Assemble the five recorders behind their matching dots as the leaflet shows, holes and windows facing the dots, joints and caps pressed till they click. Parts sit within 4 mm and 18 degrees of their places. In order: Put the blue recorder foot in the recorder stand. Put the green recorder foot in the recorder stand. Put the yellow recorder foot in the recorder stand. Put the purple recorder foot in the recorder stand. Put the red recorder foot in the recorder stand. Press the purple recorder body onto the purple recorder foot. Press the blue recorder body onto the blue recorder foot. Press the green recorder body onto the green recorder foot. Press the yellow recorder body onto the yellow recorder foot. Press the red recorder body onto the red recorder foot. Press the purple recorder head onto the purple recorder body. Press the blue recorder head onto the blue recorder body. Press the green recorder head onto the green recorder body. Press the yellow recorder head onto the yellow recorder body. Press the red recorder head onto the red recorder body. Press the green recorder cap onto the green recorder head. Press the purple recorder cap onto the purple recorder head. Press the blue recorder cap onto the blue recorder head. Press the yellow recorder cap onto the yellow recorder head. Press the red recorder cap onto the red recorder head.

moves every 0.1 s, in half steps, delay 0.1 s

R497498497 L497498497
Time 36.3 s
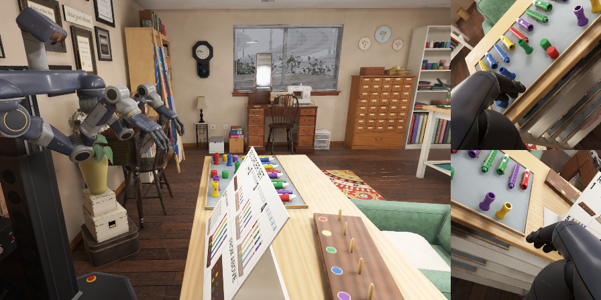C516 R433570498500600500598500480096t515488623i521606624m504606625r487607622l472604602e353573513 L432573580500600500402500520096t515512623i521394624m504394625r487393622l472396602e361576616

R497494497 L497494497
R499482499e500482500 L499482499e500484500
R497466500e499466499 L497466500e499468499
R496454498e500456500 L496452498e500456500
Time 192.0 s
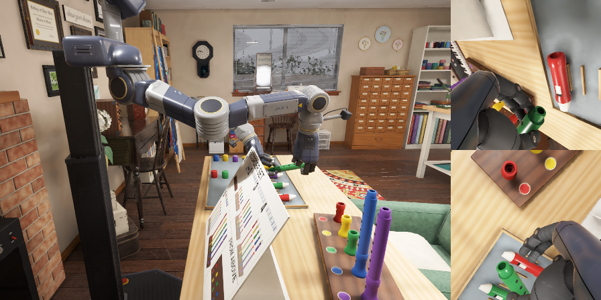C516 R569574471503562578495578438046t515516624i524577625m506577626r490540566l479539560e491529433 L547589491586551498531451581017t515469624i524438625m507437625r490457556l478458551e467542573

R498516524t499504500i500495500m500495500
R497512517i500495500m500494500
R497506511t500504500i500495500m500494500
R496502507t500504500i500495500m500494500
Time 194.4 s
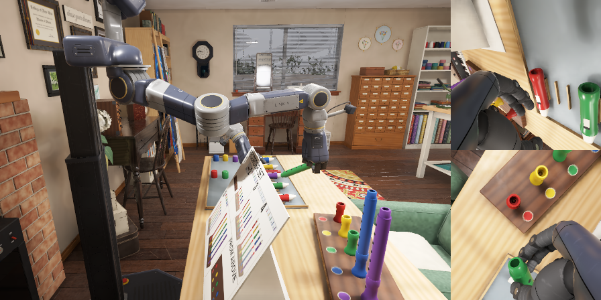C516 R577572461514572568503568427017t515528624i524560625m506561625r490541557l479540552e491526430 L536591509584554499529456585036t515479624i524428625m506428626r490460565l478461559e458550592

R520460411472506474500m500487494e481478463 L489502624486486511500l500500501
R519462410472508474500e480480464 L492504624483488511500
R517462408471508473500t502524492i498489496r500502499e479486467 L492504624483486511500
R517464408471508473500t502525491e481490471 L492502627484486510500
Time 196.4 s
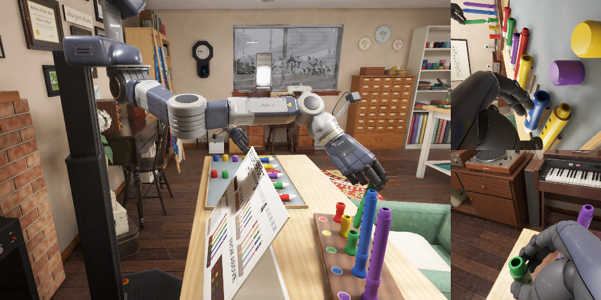C516 R591563402562577514511508401017t515529624i523560625m505561625r490543556l478541551e478524413 L531605611569572495499507600036t515479624i524428625m506428626r490460566l478461560e425557620

R497502500496494504500 L499514499500498500500t501493499m500504499r500500499l501500499
R497506500494488508500 L499530499t500498500m500503500r499500500l501500500
R499508501496492507500 L499536499t500493499i499504499m500504499r500500499l500500499
R499506501 L497534500501500499500t501485496i499509498m500508497r500500497l500500498
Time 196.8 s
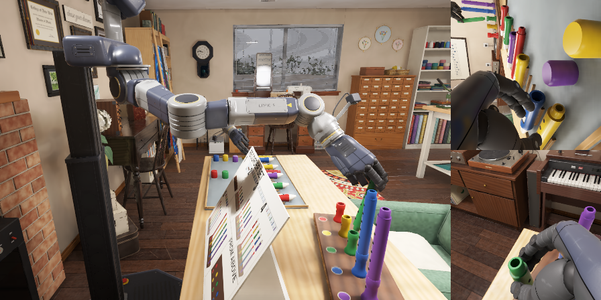C516 R591564402559579514515507401017t515528624i523560625m508561625r490543556l478541551e478524413 L531609610569572496498507600028t515474624i524431625m506431625r490460566l479461559e426558619

R499506501 L497528500t500502500i500499500m500499500r500500501l500500501
R499504501 L497518500t499507502i501496501l500500501
R499502501 L497512500t500510503r500500502
R499502501500500497500 L499502501
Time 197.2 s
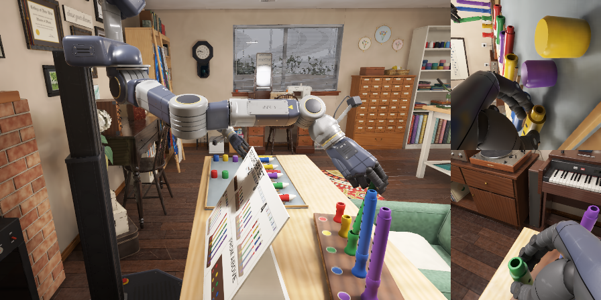C516 R592565402558580514516506401017t515528624i524560625m508561625r490543556l478541551e478525414 L531615610570572496498507600025t515472623i524432625m506433625r490460566l479461559e428560616

R489502503499500490500 Lt500501500
R473502504496500482500
R462506503495500477500
R459510506495500474500e450530471 Lt500499500
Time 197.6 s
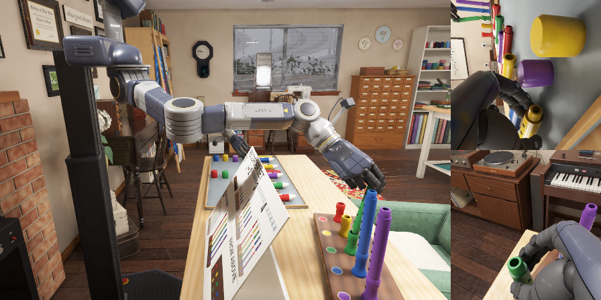C516 R590565402564576513516503401017t516528624i524560625m508561625r490543556l478541551e474527411 L531615611570572496498507600030t515476625i524431625m506431625r490460566l478461560e428560616

R473510507498500483500e468520484
hold
hold
hold
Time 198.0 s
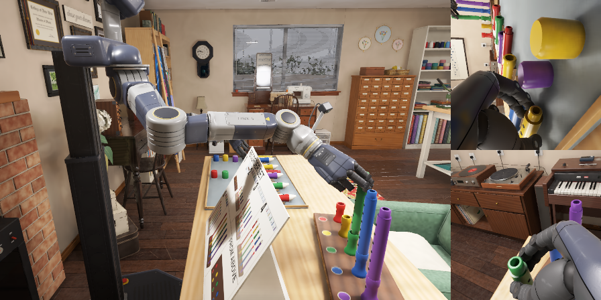C516 R585565403573567511517498401017t516528624i524560625m508561625r490543556l478541551e466532407 L531615611570572496498507600029t515475625i524431625m506431625r490460566l478461560e428560616

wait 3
L500500497
Li499501500
hold
hold
R503506500503500506500
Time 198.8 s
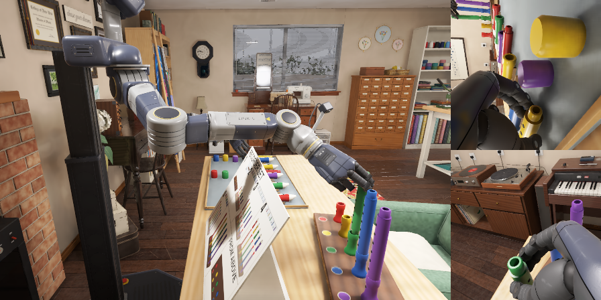C516 R585565403573567511517498401017t516528624i524560625m508561625r490543556l478541551e466531407 L531616610570572496498507600029t515475625i523432625m506431625r490460566l478461560e428560616

R509502497504500510500 Li501500500
R514498497503500514500t499525492i499490497m497485493
R518494496502500517500 Li501499500
R518490496504500518500
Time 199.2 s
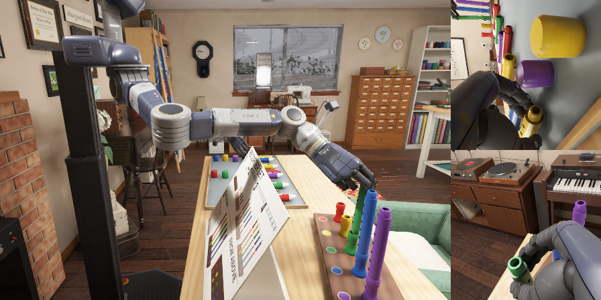C516 R587565403569572512517501401017t516528624i524560625m507561625r490543556l478541551e470529408 L531615610570572496498507600028t515475625i524432625m506431625r490460566l478461560e428560616

R517488498502500517500
R513488499503500511500
R507490499501500507500
hold
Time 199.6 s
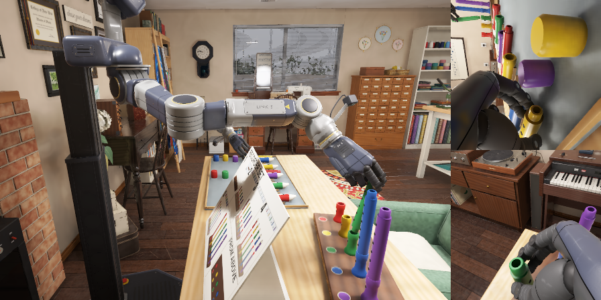C516 R591564402560579514516505402016t514528624i525559625m504561625r490543556l478541551e477524412 L531615610570572496498507600029t515475625i524432625m506431625r490460566l478461560e428560616

R499494501 Li500498501
hold
R499496501500500500500
R497498500
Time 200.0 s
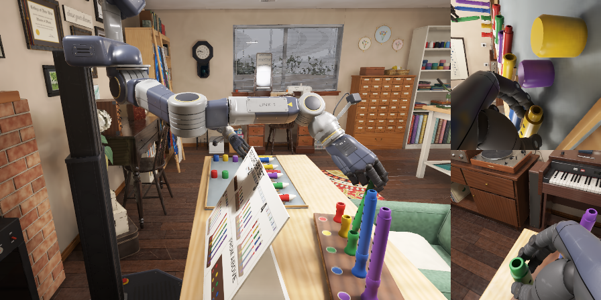C516 R591563402558580514516506402016t514528624i525559625m504561625r490543556l478541551e478523413 L531615610570572497498507600029t515475625i524431626m506431625r490460566l478461560e428560616

Lt500495500i500505500m500504500
R497500500503502503500 Lt500494500i500506500
R499502501506502506500 L497502500t500494500i500507499m500505500
R499504501504500504500 Lt500500499i500507499m500505500
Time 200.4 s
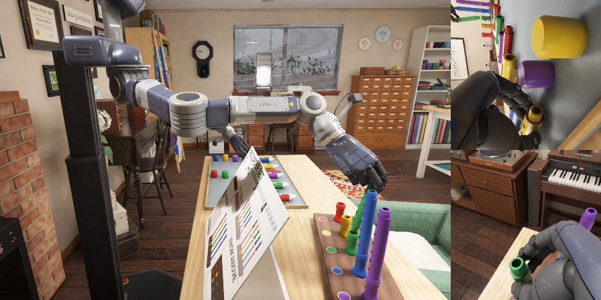C516 R591564402557581515515508401016t514528624i525559625m504561625r490543556l478541551e478523414 L531615610570572496498507600022t515471625i523435626m506435625r490460566l478461560e428560616

R499506501 L499504501t500500499i500502499m500505500
R499506501 Lm500505500
R501504501 L497502503t501489498i500505499m500502499r500500499l501500499
R501504501t502525491i497490496 L497500503t502479494i499510497m499506496r500500497l501500497
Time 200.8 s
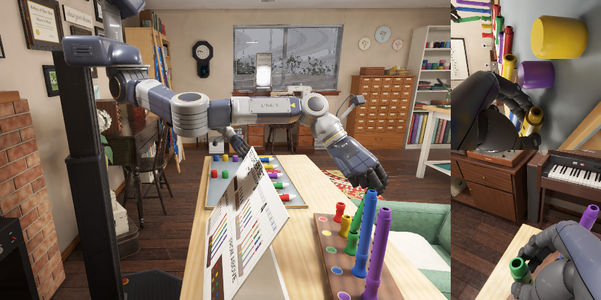C516 R591565402556581516515509402016t514528624i525559625m504561625r490543556l478541551e479523415 L531615610570572496498507600020t514473624i523437625m507439626r490460566l478461560e428560616

R499502501499500496500 L497498503t503472491i498513496m499510495
R486500503497500489500 L497492503t503474491m499511495r500500497l501500497
R473500504496500484500e467512471 L497482500t503479493i499512496m500510496r500500497
R463502505495500477500 L497466500t502483495i499510497m500508497r500500497l500500498
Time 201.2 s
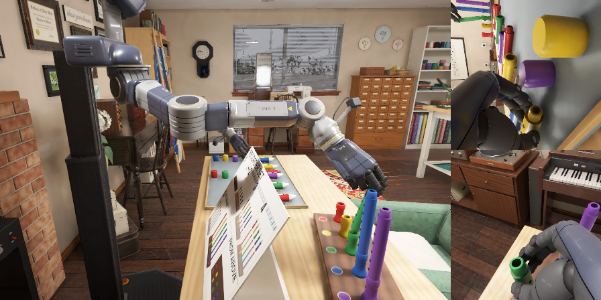C516 R591566402560579515516507401016t515529624i523560625m504561625r490543556l478541551e478525413 L531615610569572496498507600017t514469624i523437625m506438625r490460562l479461556e428560616

R460504508496500473500 L496452501r500500497l500500498e493486518
R472502508499500482500 L497440500r500500497l500500498e491482522
L499434501r500499497l500499498
L499446501
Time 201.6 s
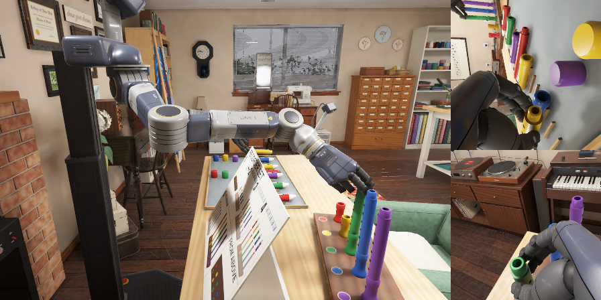C516 R585566403571569513516502401016t515529624i523560625m504561625r490543556l478541551e467530407 L531603610570572497498506600017t515470624i524437625m506438625r490460559l479461553e425558620

L499462501
L499480501r500499499l500499499
L497492500
hold
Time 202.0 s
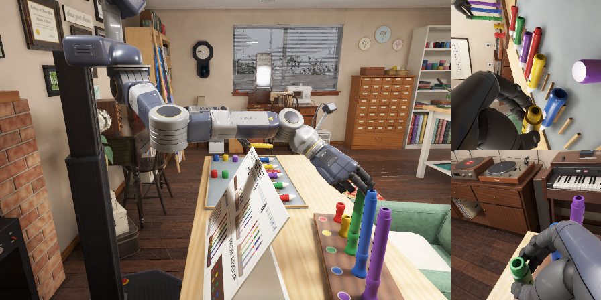C516 R585567403571569513516502401016t515529624i523560625m504561625r490543556l478541551e467530407 L531597610569572497498506600017t515470624i524437625m506438625r490459557l478459552e424556622

Lr499499499l500499499
R496500501t502527490i498488496m501483492
R490504501499500496500t502529489m501482491
R486508503499500493500t502530488i498487495
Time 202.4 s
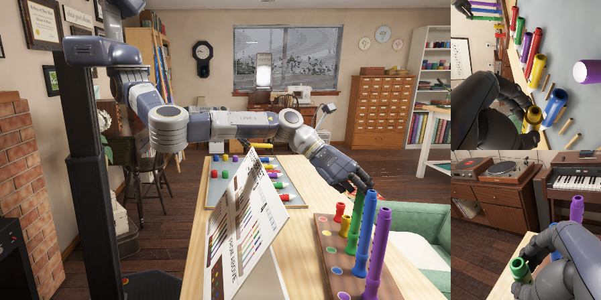C516 R585567403571569513516502401016t515529624i523560625m506561625r490543556l478541551e467530407 L531597610570572497498507600017t515470624i524437625m506438625r490458556l478458551e424556622

R489510503500500494500m499483491
R496512501
R499516501
R499520501500500500500
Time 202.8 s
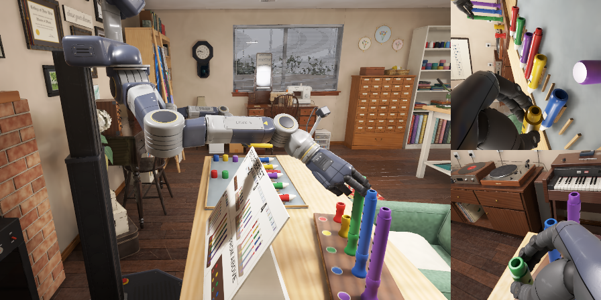C516 R583568403574566513517500401016t516529624i524559625m508561625r490543556l478541551e465533406 L531597610570572497498507600017t515470624i524437625m506438625r490458556l478458551e424556622

R500524500
R500526500
hold
hold
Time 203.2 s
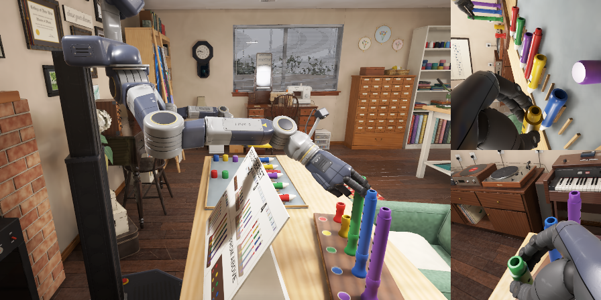C516 R583569404575566512517500401016t517529624i524560625m508561624r490543556l478541551e465534407 L531597611570572496498507600017t515470624i524437625m506438625r490458556l478458551e424556622

R499514499t502530488i497486494m497485494e503494500
R499506499
R499500499
R499494501
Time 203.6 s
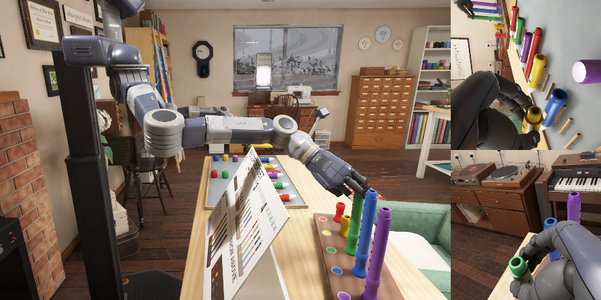C516 R583569403574566512517500401016t517529624i523560625m505561625r490543556l478541551e465533406 L531597610570572496498507600017t515470624i524437625m506438625r490458556l478458551e424555622

R497490500
R496488501
R496490501
hold
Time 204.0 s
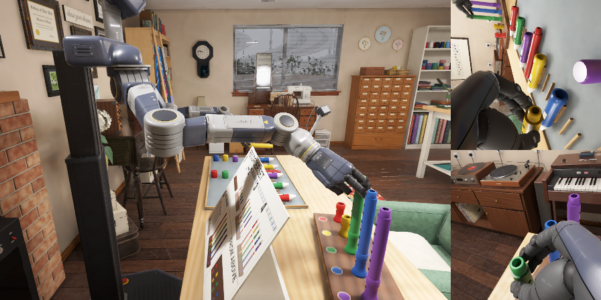C516 R583567403573567512516500401016t516529624i523560625m505561625r490543556l478541551e465532406 L531597610570572497498506600017t515470624i524437625m506438625r490458556l478458551e424556622

R499496501
hold
hold
hold
R496504501t501516496i499493498m500492497 L500488480
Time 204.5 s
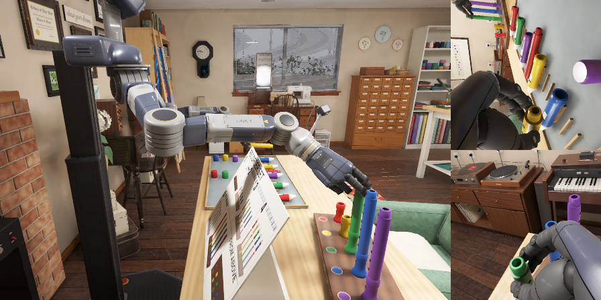C516 R583567403573567512516500401016t516529624i523560625m505561625r490543556l478541551e465532406 L531597610570572497498507600017t515470624i524437625m506438625r490458556l478458551e424556622

R496508501t501500500i500499500m500499500 L502478456503502497500
Rt500499500i500502500m500501500 L507478429510510490500e499506496
Rt500498500i500503500m500503500 L510484407517516483500e503508492
Rt500498500i500504500m500504500 L512488391520518481500e509510486
